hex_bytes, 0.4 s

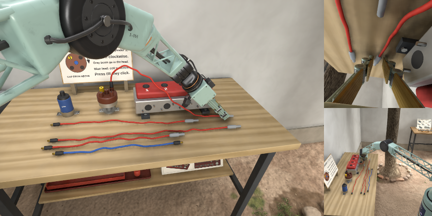R 309 540 737, 69 71 15, -21 0 98, 30. Base. Camera 569, 2 58 82, 100 -3 0

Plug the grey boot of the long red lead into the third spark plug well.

803801806800800800FFF800800800
